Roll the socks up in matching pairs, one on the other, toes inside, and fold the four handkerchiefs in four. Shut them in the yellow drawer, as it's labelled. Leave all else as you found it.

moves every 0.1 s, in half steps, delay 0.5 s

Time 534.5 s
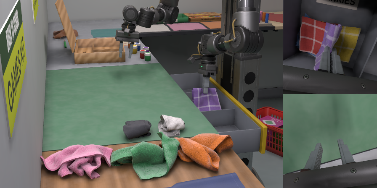C520 R482638768486599497402486483036e537592822 L572663704492597477483522596003e600589647

L499512515
L499508510498500499500
L500504506
hold
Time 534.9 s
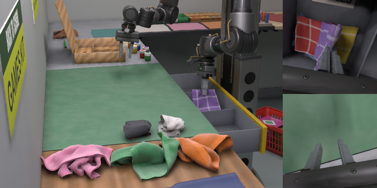C520 R482638768486599497402486483036e537592822 L572667708492596473483525595003e597591652

hold
hold
hold
hold
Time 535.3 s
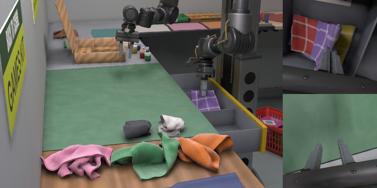C520 R482638769486599497402486483036e537592822 L571669711493595471483528595003e595593657

L500504500498500499500
L499508504496498499500
L499512508492498499500
L499516510490496499500
L498518512488496498500
L498518512488496498500
L497518509489496496500
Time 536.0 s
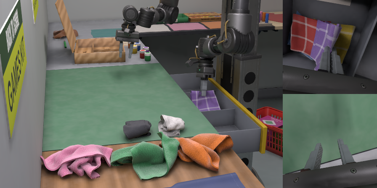C520 R482638768486599497402486483036e537592822 L571669711493595471483528595003e595593657

L497518508489496496500
L497518509489496496500
L499516508489496496500
L500512506491496497500
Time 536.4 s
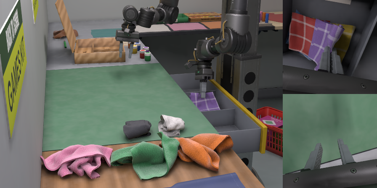C520 R482638769486599497402486483036e537592822 L571672713495593464481534592003e593594663

L498508506494496498500
L499504502496498499500
hold
hold
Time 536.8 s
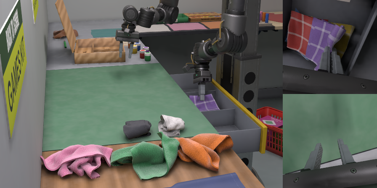C520 R482638768486599497402486483036e537592822 L571676715498590457480542588003e591595672

hold
hold
hold
hold
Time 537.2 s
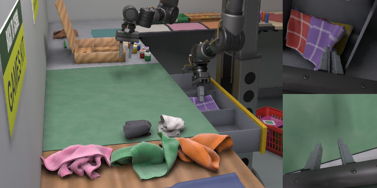C520 R482638769486599497402486483036e537592822 L570678716501588452478547586003e590595677

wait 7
L500500500500500500506
L501500498500500500513
L501498496
L502496494500500500515
L502496494
L501496498
L500492500500500500500
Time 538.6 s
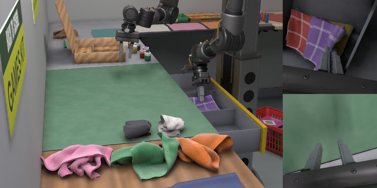C520 R482638769486599497402486483036e537592822 L570678716501588452479547586003e590595677

L499488502
L499484504502500501500
L496478507
L497474509503500499500
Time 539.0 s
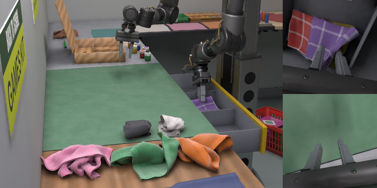C520 R482638768486599497402486483036e537592822 L571677715501588452479547586024e591595675

L496472511504500499500
L497472509504502499500
L497472509504502499500
L497474508506500500500
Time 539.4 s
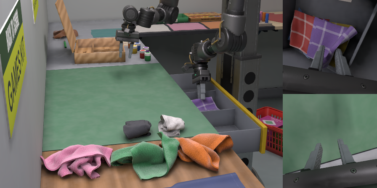C520 R482638769486599497402486483036e537592822 L570674715501588453479546586024e592595674

L499476504506500500503
L501478498508502501500
L504480493512502502504
L506480487518502502500
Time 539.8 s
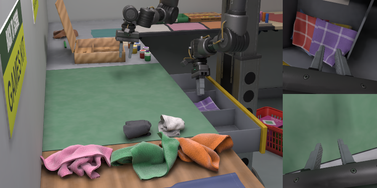C520 R482638769486599497402486483036e537592822 L570669717501590455479544588024e594595674

L509480480523502501503
L510478476525504502500
L511480474524504504500
L510482476522504503500
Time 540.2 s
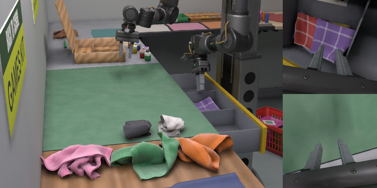C520 R482638769486599497402486483036e537592822 L570663718500592462480537591028e598595670

L508484477520502503505
L506490483516502501500
L506494489510502501500
L502496494506500500500
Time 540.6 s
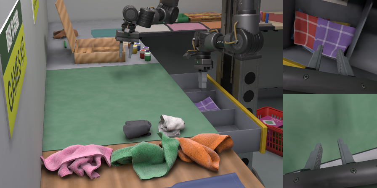C520 R482638768486599497402486483036e537592822 L571659714498597476481524595031e604594661

hold
L500500500500500500500
hold
hold
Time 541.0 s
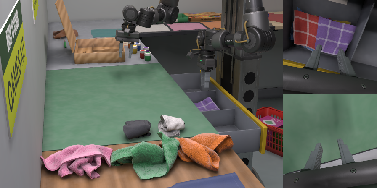C520 R482638768486599497402486483036e537592822 L573657710496599489483510598036e613590650

hold
L503502503501500498494
L504506508503500499488
L506510513503500497500
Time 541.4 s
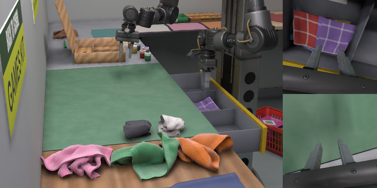C520 R482638769486599497402486483036e537592822 L573656709496599490483509598036e615589650

L507514517506500496494
L510516520506500494500
L511518523506500494494
L513518524507500492500
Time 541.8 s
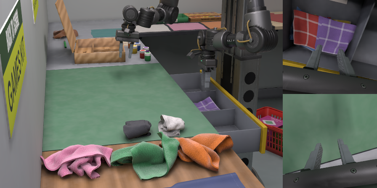C520 R482638768486599497402486483036e537592822 L573657710497600491483509598028e615590650

L513518524507498492496
L511516523506498494500
L508516520506500496493
L506512515506500496500
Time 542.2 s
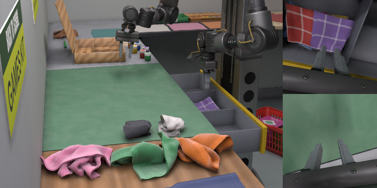C520 R482638768486599497402486483036e537592822 L575660713500600495483505598013e617590653

L504508508
L502502505
hold
L500500500
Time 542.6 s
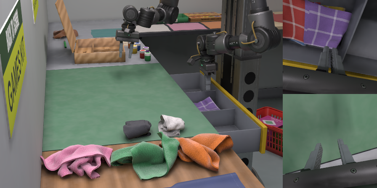C520 R482638769486599497402486483036e537592822 L577663718505600499483502598000e620591660

hold
hold
L500504500
L502508501
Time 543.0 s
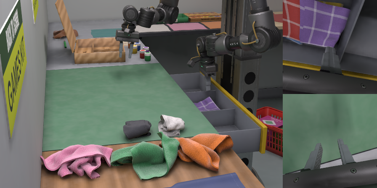C520 R482638769486599497402486483036e537592822 L578665720507600501483500598000e622591662

L502516501
L504522501
L504526501e474502491
L504528501
L504528501
L504526501
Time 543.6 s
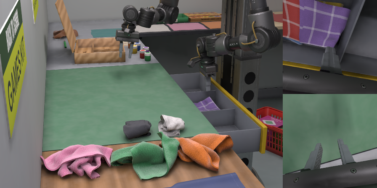C520 R482638769486599497402486483036e537592822 L578666720507600501483500598000e620592661

L502522501
L500522500
L501522503
L502522501
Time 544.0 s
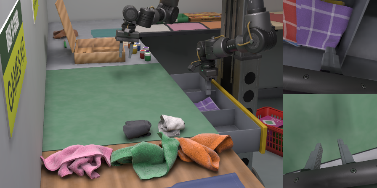C520 R482638768486599497402486483036e537592822 L579671720507600501483500598000e616592659

L501520503
L501520503
L501520503
L502518501
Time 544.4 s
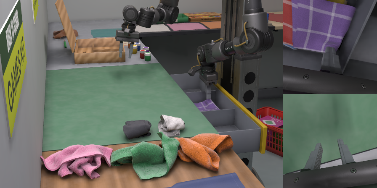C520 R482638769486599497402486483036e537592822 L579676720507600501483500598000e613592659

L502516501
L502512501
L500510500
L499506502
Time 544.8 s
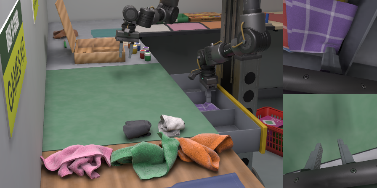C520 R482638768486599497402486483036e537592822 L580681721507600501483500598000e610593660

hold
hold
hold
hold
